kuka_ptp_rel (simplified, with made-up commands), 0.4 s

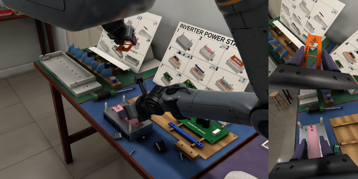R joints 22 26 -88 95 -10 -19 -155, 241 117 58, 12 76 -64, 99 -16 0, 42. L joints 79 59 -129 118 -11 -72 -43, 473 345 207, 70 33 -63, 44 -90 1, 55. Torso joints 592. Base. Camera -281 -431 601, 62 60 -51, 70 -72 -1

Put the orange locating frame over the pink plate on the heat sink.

R: PTP_REL {A1 -0.02, A2 1.56, A3 1.10, A4 3.06, A5 0.11, A6 -2.77, A7 1.95}
R: GRIP(41.8)
L: PTP_REL {A1 1.57, A2 0.99, A3 -0.79, A4 1.84, A5 -1.08, A6 1.64, A7 -2.06}
L: GRIP(51.0)
